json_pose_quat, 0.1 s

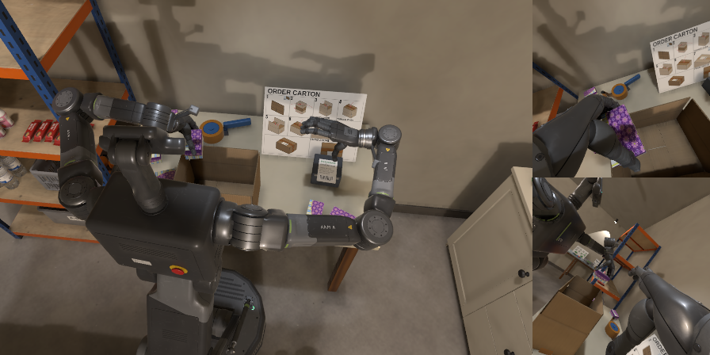R 387 -362 1169, -1 71 -71, 0 71 71, 96, tips 15 -36 106, 21 130 107, 4 131 108, -12 131 105, -30 124 85. L 358 46 1140, -6 -31 -95, -95 -26 14, 94, tips 15 9 124, 21 -100 125, 4 -100 126, -13 -99 122, -28 -97 106. Base. Camera -365 -343 2047, 56 11 -82, 19 -98 0
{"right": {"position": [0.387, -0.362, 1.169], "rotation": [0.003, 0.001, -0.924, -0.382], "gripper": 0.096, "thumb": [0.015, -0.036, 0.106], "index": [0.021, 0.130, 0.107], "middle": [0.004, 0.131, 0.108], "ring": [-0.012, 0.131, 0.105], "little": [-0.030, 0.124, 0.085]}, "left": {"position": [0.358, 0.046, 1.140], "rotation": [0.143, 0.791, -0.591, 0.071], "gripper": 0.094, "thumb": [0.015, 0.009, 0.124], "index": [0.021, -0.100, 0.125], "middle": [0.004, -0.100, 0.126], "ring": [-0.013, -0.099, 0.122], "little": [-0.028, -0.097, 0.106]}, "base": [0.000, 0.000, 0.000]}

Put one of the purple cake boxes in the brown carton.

{"right": {"position": [0.377, -0.364, 1.172], "rotation": [-0.002, 0.002, -0.924, -0.383], "thumb": [0.016, -0.036, 0.106], "index": [0.021, 0.131, 0.107], "middle": [0.004, 0.131, 0.109], "little": [-0.030, 0.126, 0.084]}, "left": {"position": [0.349, 0.044, 1.144], "rotation": [0.138, 0.791, -0.592, 0.073], "gripper": 0.078, "thumb": [0.015, -0.010, 0.128], "index": [0.020, -0.088, 0.127], "middle": [0.004, -0.096, 0.126], "ring": [-0.013, -0.095, 0.123]}, "base": [-0.040, -0.004, -0.093]}
